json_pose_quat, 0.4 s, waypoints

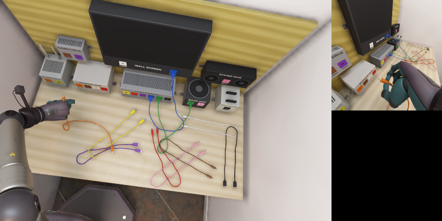R 599 108 246, 56 11 -82, 20 -98 0, 0, tips 18 36 106, 20 56 108, 6 45 62, -10 43 55, -22 42 50. Base. Camera 310 -265 1158, 33 -6 -94, 12 -99 11
{"arm": {"position": [0.599, 0.108, 0.246], "rotation": [0.030, -0.950, -0.096, -0.296], "gripper": 0.000, "thumb": [0.018, 0.036, 0.106], "index": [0.020, 0.056, 0.108], "middle": [0.006, 0.045, 0.062], "ring": [-0.010, 0.043, 0.055], "little": [-0.022, 0.042, 0.050]}, "base": [0.000, 0.000, 0.000]}

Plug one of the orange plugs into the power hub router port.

{"arm": {"position": [0.613, 0.129, 0.112], "rotation": [0.002, -0.978, -0.013, -0.207], "thumb": [0.019, 0.044, 0.103], "index": [0.021, 0.048, 0.103]}}
